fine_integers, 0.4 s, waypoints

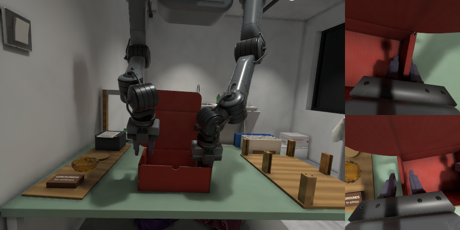R 238 -180 899, -47 -1 -88, 2 100 -2, 36. L 240 28 827, -36 4 -93, 3 100 3, 24. Base. Camera 833 -132 1100, -99 7 -12, 7 100 4
23775,-17968,89944,-329,-26543,185,3649,23958,2782,82660,-276,-27754,-486,2414,0,0,0

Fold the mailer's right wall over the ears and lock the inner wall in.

23748,-17834,89868,-326,-26587,157,3649,23896,3140,82530,-236,-27541,-460,2037,-4,16,2
